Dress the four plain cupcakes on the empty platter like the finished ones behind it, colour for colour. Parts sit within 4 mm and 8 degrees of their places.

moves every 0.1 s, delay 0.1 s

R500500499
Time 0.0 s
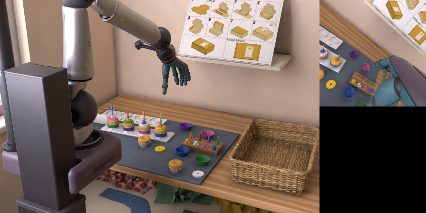C522 R508633635500600500549500587096t515488623i521606624m504606625r487607622l472604602e443536557

hold
Ri501500500r500489501l500498501
Ri502500500m501500500r500458494l502476507
Rm502500500r502436467l506446496
Rm502500500r503448447l507438468
Ri501500500r502475456l504461454
Rl502488462
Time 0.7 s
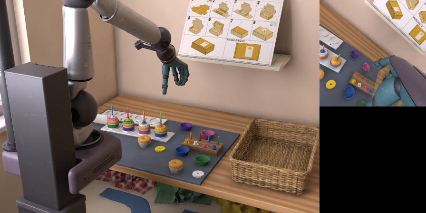C522 R508633635500600500549500587096t515488623i523606624m506606625r490540581l478542588e443536557

Rl500500484
Rt500501500i500499500m500499500r500501495l501501494
R503499497t500512501i500485501m500488500
R508499495i500485501
R518500489t500514501i500488500m500488500
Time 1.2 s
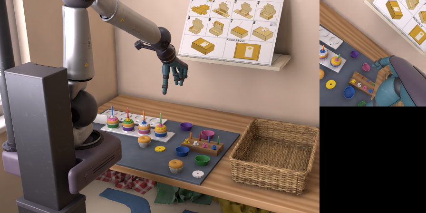C522 R509633634500600500549500587089t515494624i524596626m506600625r490540567l479539560e443536557

R529501483t500505500m500495500
R540503477t500505500m500495500
R547504474t500505500i500497500m500498500
R548505473t500514500i500493500m500494499r500500497l500500498
R546505474t500501500i500500501m500498500r500500499l500499500
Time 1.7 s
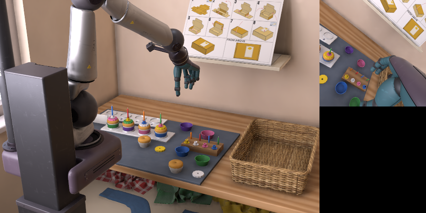C522 R521634628500600500549500587070t515504624i523589625m506591625r490540567l479539559e451538554

R538505478t500497500i500502500l500500501
R528504483i500504500r500500501
R517503489
hold
hold
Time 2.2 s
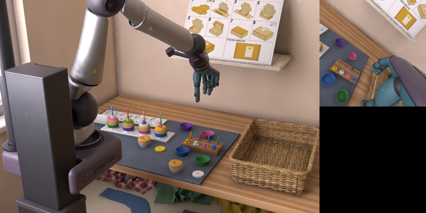C522 R536636618500600500549500587068t515505624i524589625m506588625r490540566l479539560e462541550

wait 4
R499499500
hold
hold
R499499499
R499501499
R499505499e501506498
R499511499e501512498
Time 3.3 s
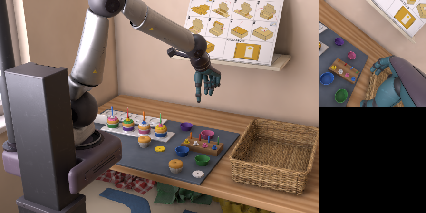C522 R537636618500600500549500587068t515505624i524589625m506588625r490540566l479539560e463541550

R499517499e500519498
R500523499e501524499
R500529500e503527499
R500532500e504528500
R499530500e502527500
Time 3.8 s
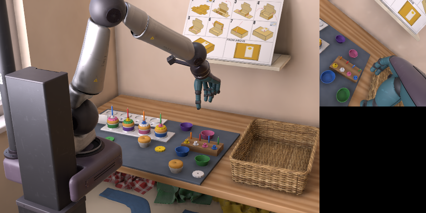C522 R537645618500600500549500587068t515505624i524589625m506588625r490540566l479539560e464551549

R499527499e500526500
R499526499e500526500
R500524499e499526500
R500525499e499526500
R500526500e500527500
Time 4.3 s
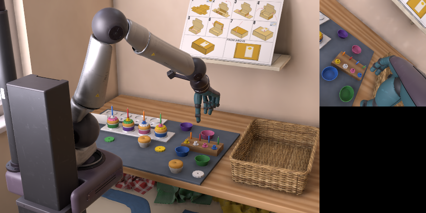C522 R537657618500600500549500587068t515505624i524589625m506588625r490540566l479539560e464562549

R499527500e500527500
R499525500e499527500
R499525499e499527500
R500526499e500527500
R500526499e500527500
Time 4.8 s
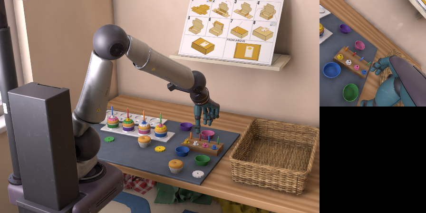C522 R536669618500600500549500587068t515505624i524589625m506588625r490540566l479539560e464574549

R500527499e500527500
R499527500e500527500
R499526500e500527500
R499526500e500527500
R500523499e498526500
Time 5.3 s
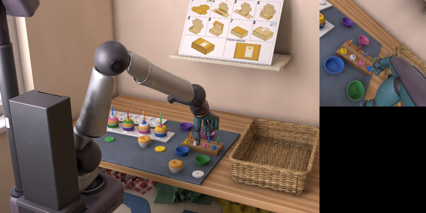C522 R536679618500600500549500587068t515505624i524589625m506588625r490540566l479539560e464583549

R500519499e495525501
R500512499e496517501
hold
hold
hold
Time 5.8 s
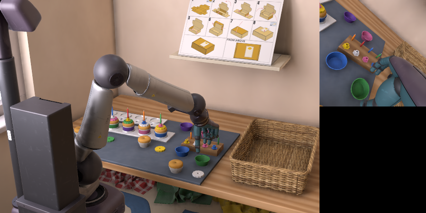C522 R537686618500600500549500587068t515505624i524589625m506588625r490540566l479539560e462592549

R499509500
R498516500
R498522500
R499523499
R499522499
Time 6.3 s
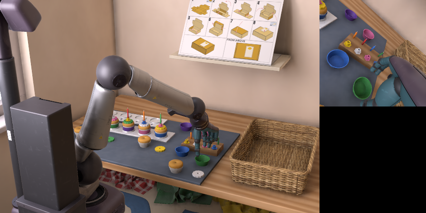C522 R536692618500600500549500587068t515505624i524589625m506588625r490540566l479539560e466593549

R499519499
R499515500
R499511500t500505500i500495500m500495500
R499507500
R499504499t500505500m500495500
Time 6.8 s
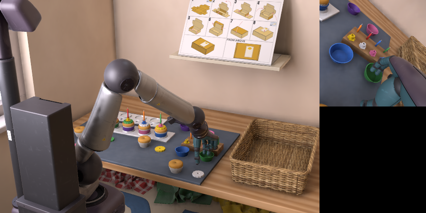C522 R536699618500600500549500587064t515507624i523586625m506586625r490540566l479539560e471595548

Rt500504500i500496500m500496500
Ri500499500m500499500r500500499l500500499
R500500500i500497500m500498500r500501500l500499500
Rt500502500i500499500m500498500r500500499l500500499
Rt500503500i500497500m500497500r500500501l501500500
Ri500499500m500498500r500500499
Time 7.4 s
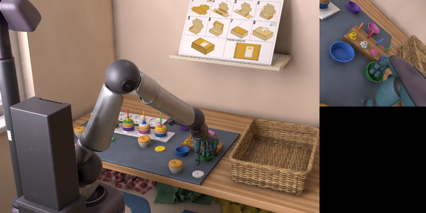C522 R536700618500600500549500587053t515513624i523581625m506581625r490540565l478539559e471595548

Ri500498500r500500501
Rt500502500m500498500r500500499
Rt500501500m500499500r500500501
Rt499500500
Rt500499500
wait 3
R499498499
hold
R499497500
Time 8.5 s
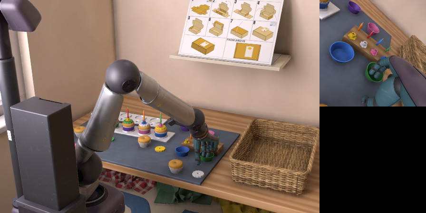C522 R536700618500600500549500587049t515515624i523579625m506578625r490540566l479539559e471595548

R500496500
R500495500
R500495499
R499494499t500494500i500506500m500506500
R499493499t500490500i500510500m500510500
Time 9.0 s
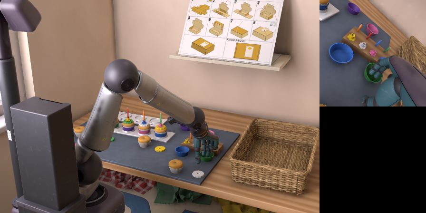C522 R536698618500600500549500587049t515515624i523579625m506578625r490540566l479539559e470595548

R499492500
R500492500500504500500
R500491500500508500500i500501500
R500490500500513500500
R499490500500515500500
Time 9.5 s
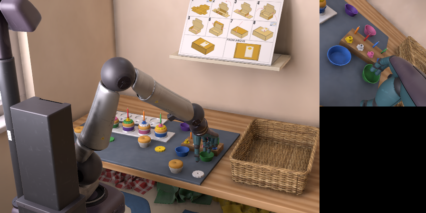C522 R536695618500600500553500585069t515505624i523589626m506588625r490540566l479539559e465593551

R500490501500517500500
R501490503500519500500
R503490505500521500500
R503492507500522500500
R504494508500523499500
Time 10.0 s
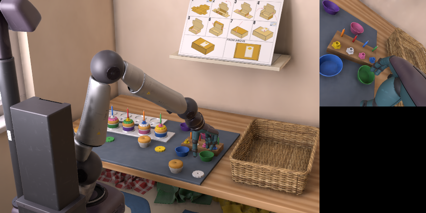C522 R537691620499600500574501567069t515505624i523589626m506588625r490540566l479539559e457590559

R505496509500523499500
R505498509500524499500
R505499508500524500500
R504500507500525500500
R504500506500525500500
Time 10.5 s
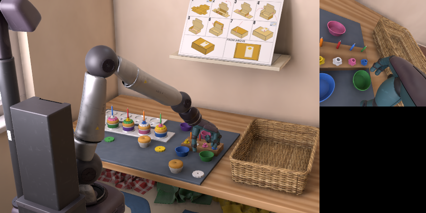C522 R539690623500600500591500542069t515505624i523589626m506588625r490540566l479539559e454589568

R503500506500524499500
R503500506500523499500
R502501505500522499500
R502501504501521500500
R502500503501520500500
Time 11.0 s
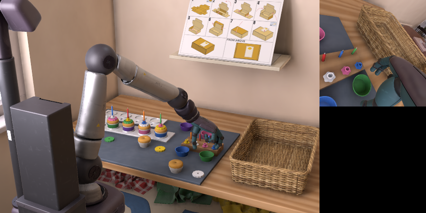C522 R540690626500600500600500508069t515505624i523589626m506588625r490540566l479539559e452591577

R501500502500518500500
R501500501500516500500
R500500500500513500500
R500500500500509500500
hold
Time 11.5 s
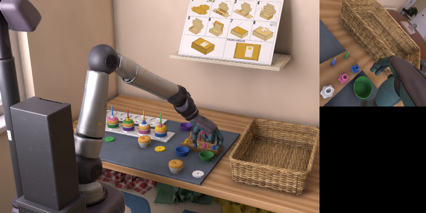C522 R541691627500600500598500481069t515505624i523589626m506588625r490540566l479539559e453592584

hold
hold
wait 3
R501500498
hold
hold
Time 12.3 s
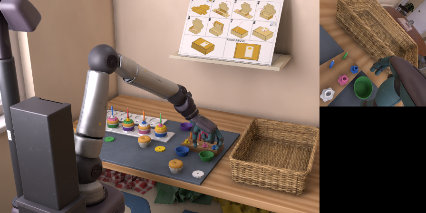C522 R541691627500600500598500479069t515505624i523589626m506588625r490540566l479539559e453593584

hold
hold
R499504500
R499510500e505502502
R499516500
R500518500
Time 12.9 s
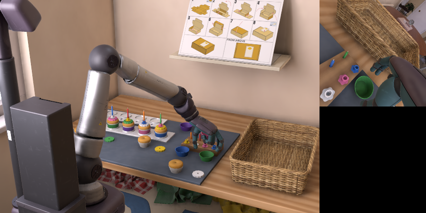C522 R541694627500600500598500479069t515505624i523589626m506588625r490540566l479539559e454593585

R500516499
R500514499t500505500i500496500m500495500
R500510499
R500506499i500496500m500495500
Rt500504500i500496500m500496500
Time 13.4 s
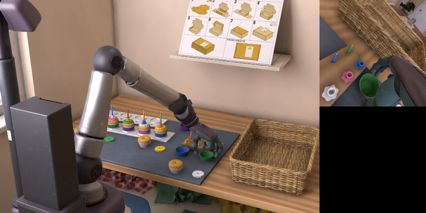C522 R541699627500600500598500479060t515509624i523585626m506584625r490540566l479539559e456595588

Rt500501500i500499500m500499500
Rt500503500i500499500m500499500r500500498l500500499
Rt500499500r500501500l500500501
Rt500502500i500499500m500498500r500500499l500500499
Rt500504500i500496500m501497500r500500501l500500501
Rt500503500i500499500m500499500r500500499l500500499
Rt500503500i500499500m500499500l500500499
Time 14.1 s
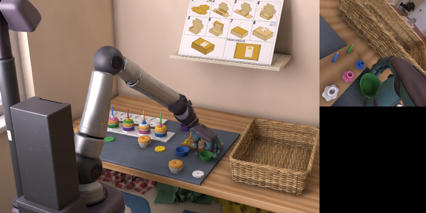C522 R541700627500600500598500479053t515513625i523581626m506581626r490540566l479539559e456595588

Rt500503500i500499500m500498500r500500498l500500498
Rr500500498
hold
Rm500497499l501500499
Rr500501499
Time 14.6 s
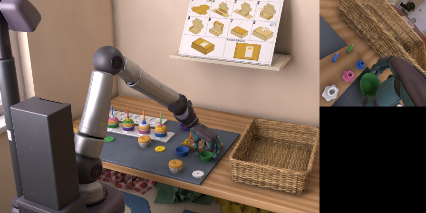C522 R541700627500600500598500479052t515513625i523581626m506580626r490540563l478539557e456595588

hold
hold
R500492499500497500500
R499481499500494500500
R498464502500491500500
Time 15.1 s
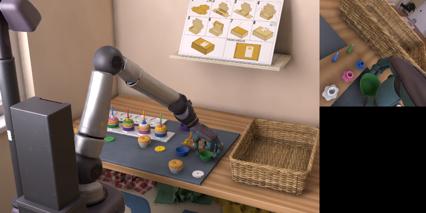C522 R541697627500600500598500481052t515513625i523580626m506579625r490541563l479539557e456594587

R495451506500489500500
R490443516500488500500
R484443526500487500500
R477450538500486500500
R471461547500484500500
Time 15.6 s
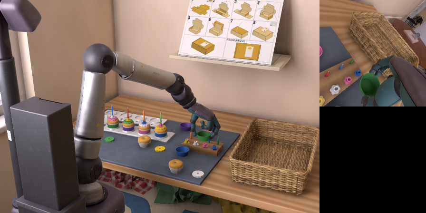C522 R537676635500600500600500499051t515513625i523580626m506579625r490541563l479539557e449590577

R467474554500484500500
R464485558501483500500
R464495560501483500500
R463501560500482500500
R463506561500482500500
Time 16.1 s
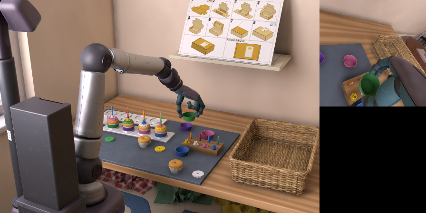C522 R524669657500600500598500521051t515513625i523580626m506579625r490541563l479539557e448590579

R464510560500482500500
R464513559501483500500
R465516558501483500500
R465518558501483501500
R465521558501484501500
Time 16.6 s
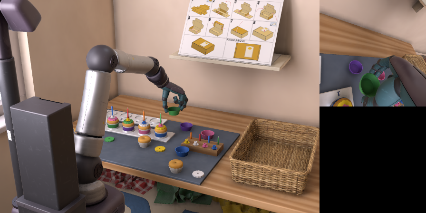C522 R509675686500600500588500548051t515513625i523580626m506579625r490541563l479539557e452596593

R465523557501485500500e509521536
R466524556500485500500
R468526553500486500500
R471526549501487500500
R476523538501489500500
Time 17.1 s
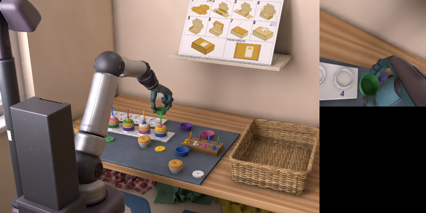C522 R495686711500600499576501565051t515513625i523580626m506579625r490541563l479539557e455606609

R483517527501491500500
R491510514501494500500
hold
hold
hold
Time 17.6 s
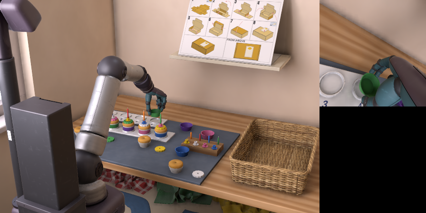C522 R491691718500600500570500572051t515513625i523580626m506579625r490541563l479539557e456610614

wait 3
R501498498
hold
hold
R501499499
hold
hold
R501504499
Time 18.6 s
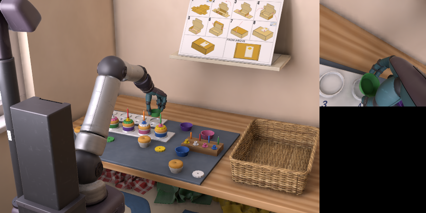C522 R491691718500600500570500572051t515513625i523580626m506579625r490541563l479539557e456610614

R501508498
R501512498
R500513498
R500512499
R500511499
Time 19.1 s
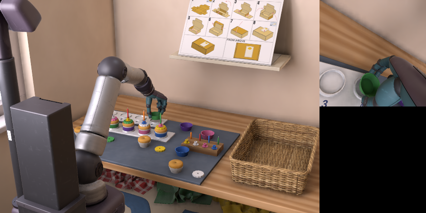C522 R491695718500600500570500572051t515513625i523580626m506579625r490541563l479539557e456611615

R501507499
R501504499i500499500m500499500
Rt500501500
Rt500499500i500501500m500501500
Rt500496500i500504500m500503500
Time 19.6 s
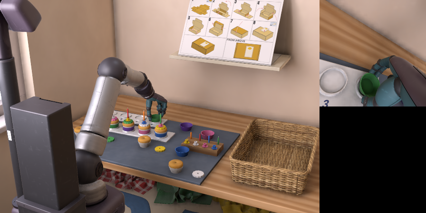C522 R491697718500600500570500572052t515513625i523580626m506579625r490541563l479539557e456611616

Rt500495500i500506500m500505500
Ri500504500m500505500
Rr500500502l500500501
Rl500500502
hold
Rr500500502l500500502
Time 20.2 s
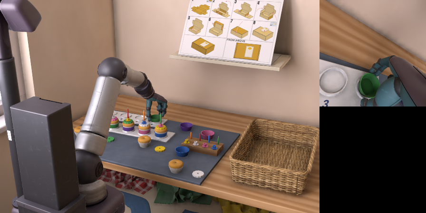C522 R491697718500600500570500572062t515508625i523585626m506585625r490541565l479539559e456611616

hold
Rr500499501
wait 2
R500493498t500497500i500504500m500504500
R502485498
R510475494500498500500t500497500m500503500
R521471488500497500500
R535477479500495500500
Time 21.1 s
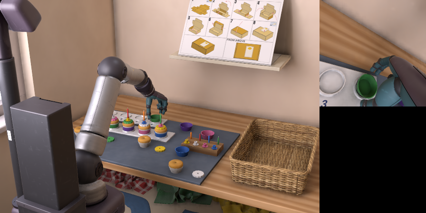C522 R493692717500600500569500572068t515506625i523589626m506589625r490540566l479539560e457609613

R547486473500494500500
R554495470500492500500
R556501469500492500500
R554504470500492500500
R550505472500493500500
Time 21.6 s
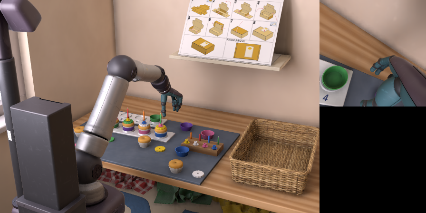C522 R513688706500600500562500579069t515505625i523589626m506589625r490540566l479539560e470607603

R540505477500494500500
R528504484500495500500e525506486
R515502491e517505491
R507501495500498500500e510503495
Re503501499
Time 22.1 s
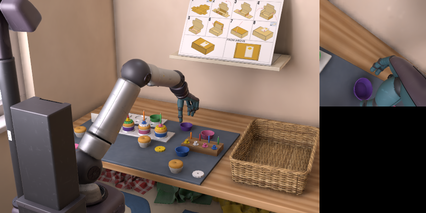C522 R526690698500600500555500583069t515505625i523589626m506589625r490540566l479539560e479609597

hold
hold
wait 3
R499499500
hold
hold
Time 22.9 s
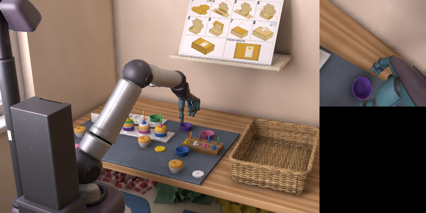C522 R526690698500600500555500584069t515505625i523589626m506589625r490540566l479539560e479609597

hold
R499505499
R498510498
R498516498
R498518498
R499517499
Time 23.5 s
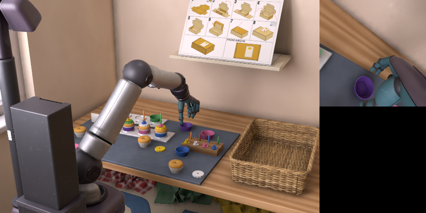C522 R526694698500600500555500584069t515505625i523589626m506589625r490540566l479539560e479610598

R499514499t500504500i500496500m500495500
R499510499
R499506499i500496500m500495500
Rt500504500i500496500m500496500
R500501499i500496500m500497500
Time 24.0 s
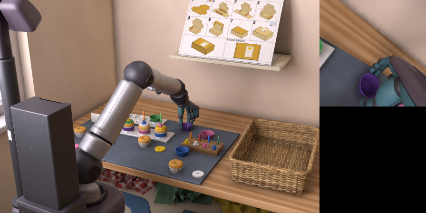C522 R526699698500600500555500584060t515509625i523585626m506584625r490540566l479539560e479611599

Rt500504500
Rt500502500i500499500m500498500r500500499l500500499
R500499499t500503500i500497500m500497500r499500500l501500500
Ri500498500m500498500l500500499
Rr500500499l500500499
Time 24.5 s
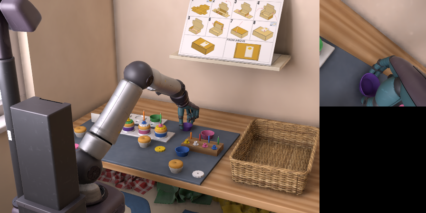C522 R526700697500600500555500584053t516512625i523580626m506580625r490540566l479539559e479611599

Rt500503500i500499500m500498500r500501498l500500498
hold
Ri500498500r500501498
Rl500500499
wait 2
R499491500
R495483501
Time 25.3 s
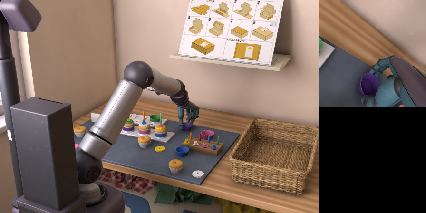C522 R526700698500600500555500584051t516513625i523579626m506579625r490541563l478539557e479611599

R483475508
R468472516
R453476524
R444481528
R439488530
